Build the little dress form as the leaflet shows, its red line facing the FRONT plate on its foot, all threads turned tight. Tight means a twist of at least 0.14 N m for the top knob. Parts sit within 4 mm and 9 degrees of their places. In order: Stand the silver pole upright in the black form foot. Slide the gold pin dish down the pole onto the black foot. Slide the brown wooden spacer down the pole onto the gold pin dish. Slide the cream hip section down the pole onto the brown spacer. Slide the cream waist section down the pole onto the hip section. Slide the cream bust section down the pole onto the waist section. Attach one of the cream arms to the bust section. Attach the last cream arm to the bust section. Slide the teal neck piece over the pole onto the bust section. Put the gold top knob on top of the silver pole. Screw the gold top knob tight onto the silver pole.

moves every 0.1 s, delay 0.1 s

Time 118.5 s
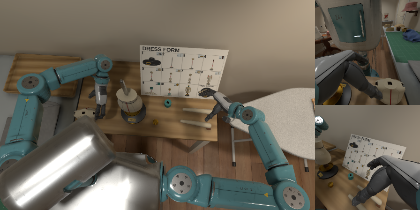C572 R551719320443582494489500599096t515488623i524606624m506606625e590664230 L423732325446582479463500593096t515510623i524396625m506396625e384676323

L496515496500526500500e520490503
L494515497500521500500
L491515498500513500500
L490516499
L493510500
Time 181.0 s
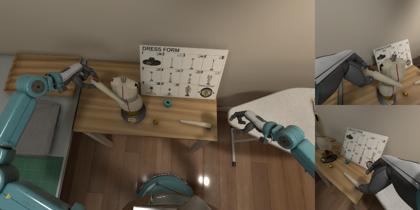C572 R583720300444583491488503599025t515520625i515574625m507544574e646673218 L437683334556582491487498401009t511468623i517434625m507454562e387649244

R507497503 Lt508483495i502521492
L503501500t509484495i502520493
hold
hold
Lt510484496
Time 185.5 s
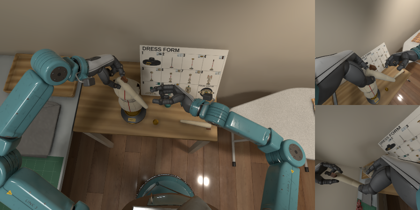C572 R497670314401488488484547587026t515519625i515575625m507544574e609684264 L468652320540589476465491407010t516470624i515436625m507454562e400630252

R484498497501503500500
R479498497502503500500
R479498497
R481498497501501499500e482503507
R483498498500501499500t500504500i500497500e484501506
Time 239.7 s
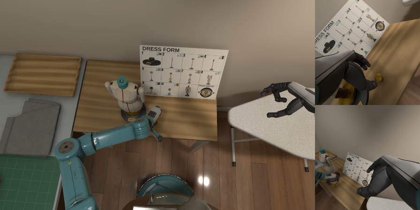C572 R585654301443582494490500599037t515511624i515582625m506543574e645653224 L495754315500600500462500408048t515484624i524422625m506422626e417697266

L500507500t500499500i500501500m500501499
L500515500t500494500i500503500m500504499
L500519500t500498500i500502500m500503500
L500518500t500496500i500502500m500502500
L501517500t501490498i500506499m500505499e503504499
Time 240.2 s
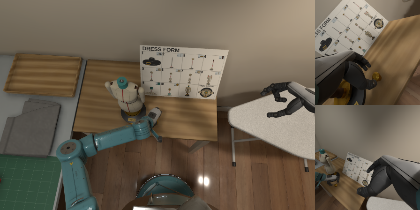C572 R585654301443582494490500599037t515511624i515582625m506543574e645652224 L495760315500600500462500408042t515481624i524424625m506425625e418699266

L501517500t500498500i500501500m500501500
L500515500t500494499i500504499m500504499
L499513499t499500501i500503501m500503501
L500508500t499494501i500509501m500509501
L500503500t500500501i500500501m500500501
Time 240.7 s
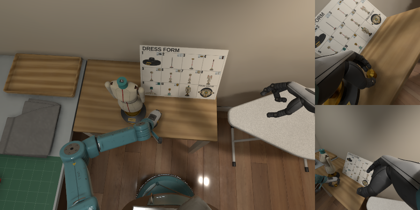C572 R585654301443582494490500599037t515511624i515582625m506543574e645652224 L495768315500600500462500408031t515475624i524429625m506429625e420702265

Lt501490498i499504498m500504498
Lt501485496i499506498m500506497
Lt502481495i499510498m500510497
Li499510498
hold
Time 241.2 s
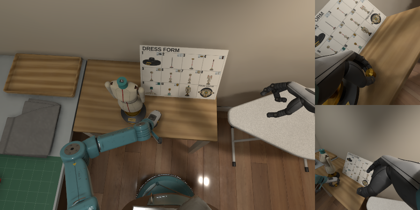C572 R585654301443582494490500599037t515511624i515582625m506543574e645652224 L495768315500600500462500408023t515470624i524432625m506433625e420702264

Lt501484495
L500498500
L500489500
L501478500
L501468500
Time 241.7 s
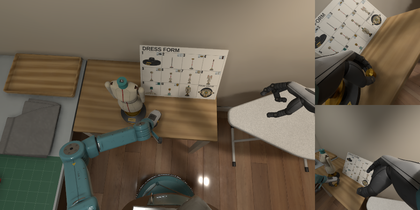C572 R585654301443582494490500599037t515511624i515582625m506543574e645652224 L495765315500600500462500408023t516471624i524433625m506433625e420702265

L502461500500499500500
L504454500500497500500e498480510
L505449500500497500500e500478512
L505446500500497500500e502477513
L504447499499497500500e503478512
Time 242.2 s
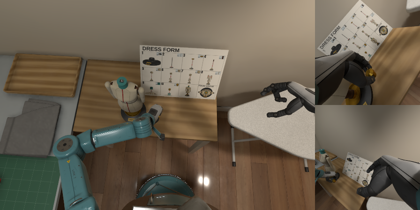C572 R585654301443582494490500599037t515511624i515582625m506543574e645652224 L497742315500600500465501406023t516471624i524433625m506433625e418693269

L503446500500496500500e504477512
L502447500500496500500e505476512
L501447500500497500500e505475511
L499447502500497500500e507473510
L496447503500496501500
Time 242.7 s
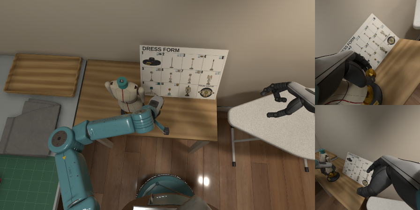C572 R585654301443582494490500599037t515511624i515582625m506543574e645653225 L498714315500600501471501404023t516471624i524433625m506433625e419681275

L494447504499496500500
L492448505499497500500
L489448506500497500500
L486449507500496500500
L483450509500496500500
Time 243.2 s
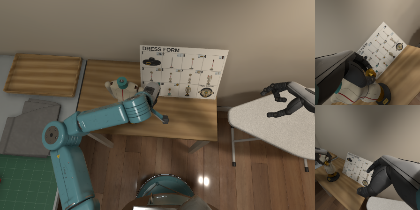C572 R585654301443582494490500599037t515511624i515582625m506543574e645652224 L494687318500600500477500403023t516471624i524433625m506433625e421667278

L479452511500496500500e497473498
L475455512500495500500e495473496
L471458514500495501500
L468462516500495501500
L463471518500494500500
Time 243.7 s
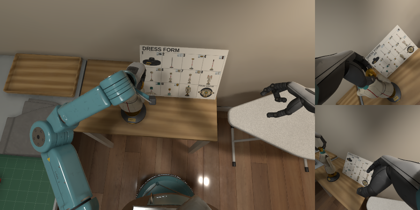C572 R585654301443582494490500599037t515511624i515582625m506543574e645653225 L481663324500600500485500401023t516471624i524433625m506433625e420654277

L461482518501494500500
L467498515501495500500
L476512511500496500500
L488520506
L497519502
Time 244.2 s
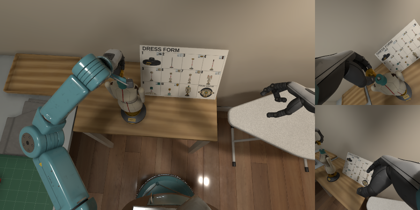C572 R585654301443582494490500599037t515511624i515582625m506543574e645653225 L465660331500600500494500400023t516471624i524433625m506433625e414652273

L500512500
hold
L501501500
hold
hold
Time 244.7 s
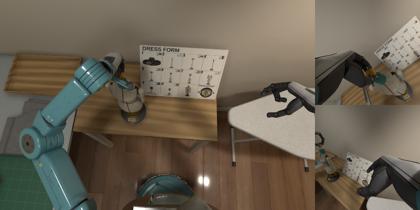C572 R585654301443582494490500599037t515511624i515582625m506543574e645653225 L465664332500600500494500400023t516471624i524433625m506433625e412655272

L500501500
L499503500
L499505499
L499505499
L500505500
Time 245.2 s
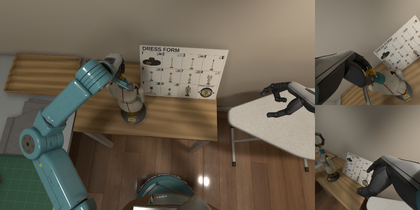C572 R585654301443582494490500599037t515511624i515582625m506543574e645653225 L465666331500600500494500400023t516471624i524433625m506433625e412656272

L500505500
L500505500
L499505500
L499506500
L500506500
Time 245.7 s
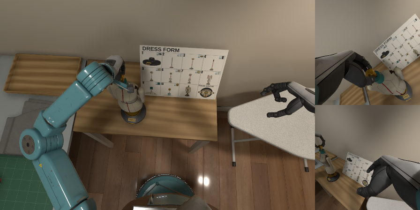C572 R585654301443582494490500599037t515511624i515582625m506543574e645653225 L464669331500600500494500400023t516471624i524433625m506433625e411657272

L500504500
hold
hold
hold
L500501500500509500500e496499497
L500502500500520500500t500486496i499508498
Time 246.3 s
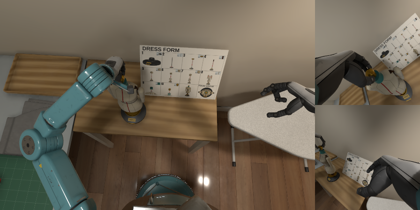C572 R585654301443582494490500599037t515511624i515582625m506543574e645653225 L464670332500600500494500400023t516471624i524433625m506433625e410658272

L500502500500532500500t500487496i499507498m500507497
L500502500500541500500m500507498
L500501500500545500500t500488496
L499501501500546500500i499506499m499506499
L500501501500547500500t500488497
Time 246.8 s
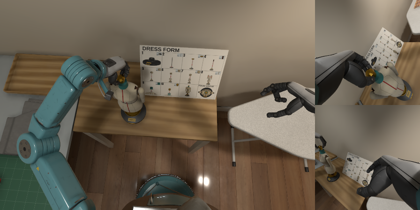C572 R585654301443582494490500599037t515511624i515582625m506543574e645652224 L464670331500600500440500420023t516471624i524433625m507433625e407661270

L501501500500547500500
L500501500500547500500
L500502500500545500500
L501501500500538500500
L501501500500528501500
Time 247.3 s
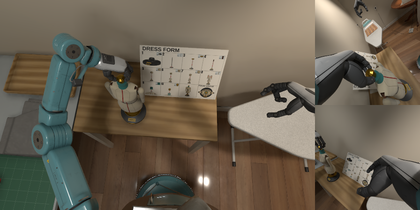C572 R585654301443582494490500599037t515511624i515582625m506543574e645652224 L464670332501600500401501490023t516471624i523433625m506434625e419659277

L500501500500515501500
hold
hold
hold
hold
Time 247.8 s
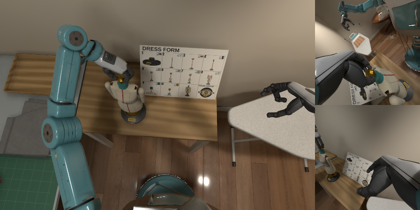C572 R585654301443582494490500599037t515511624i515582625m506543574e645652224 L465670331501600500401501516023t515471624i523433625m506434625e426655280

L501501500500498504500t499494499i500503499m500503499
L502500500501495508500t500499500i500500501m500501500
L503500501502491513500t500501500i500499500m500499500
L504501501502486517500t500501500i500498500m500498500e499491498
L504501500501480518500t501501500i500497500m500497500
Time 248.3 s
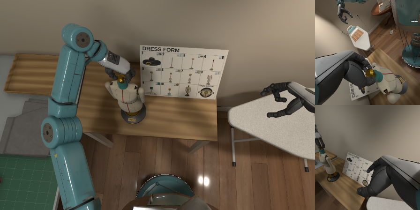C572 R585654301443582494490500599037t515511624i515582625m506543574e645652224 L465670332487599502401487507026t515474624i524432626m506433625e426654280

L503500501500473518500t501502500i500497500m500497500
L502500502499464514500t500505500i500496500m500495500
L501501503498457509500
L500501503499459504500m501498500
L499500502499463501500
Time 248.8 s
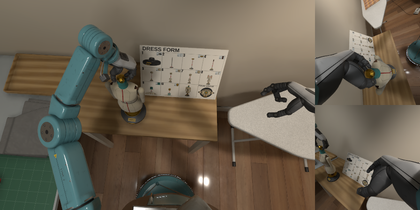C572 R585654301443582494490500599037t515511624i515582625m506543574e644653225 L465670332467593484420463452036t515478624i524427626m506427625e427650279

L498500502500457500500
Re500500499 L497500502500446500500e492492495
L496500502500440500500e491486494
L496499501500439500500e495483493
L496500500500439500500e498481494
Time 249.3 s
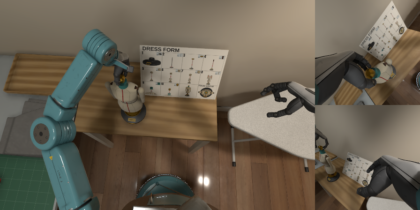C572 R585654301443582494490500599037t515511624i515582625m506543574e645652224 L465670332492593463488462408037t515479624i524427626m507427625e424647277

L497500500501439500500e501473492
L497499499501439500500e505471492
L496500498500439499500e510470493
L497499497500439499500e513472493
L498500496501438500500e516475494
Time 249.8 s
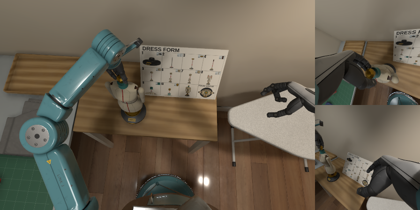C572 R585654301443582494490500599037t515511624i515582625m506543574e645652224 L464670332529592476576462447037t515479624i524427626m507427625e425634274

L499500496500438501500e520480497
R500500500 L499499497500441500500t500496500i500504500m500503500e518487500
L500500497500451500500t500494500i500506500m500505500e515491500
L500501498500464501500i500506500m500505500
L500500499500481501500t500499500i500506500m500505500
